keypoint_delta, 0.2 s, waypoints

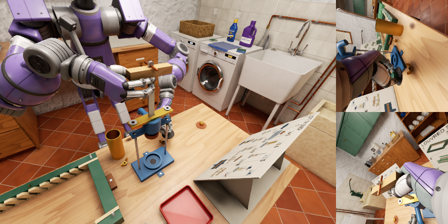R -39 182 349, 81 22 54, 49 24 -84, 0, tips 12 39 123, 23 51 125, 6 55 125, -10 43 55. L 23 488 470, 46 74 -48, 72 0 70, 14, tips 15 -32 124, 22 -63 126, 4 -59 125, -12 -54 121. Base. Camera 572, 3 63 78, 100 -5 0

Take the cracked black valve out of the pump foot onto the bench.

R499497501500500499500500499t519540474i495480489m499475482r500500500 L549511508498500502519500518t502487496i499510497m500502499r500500500
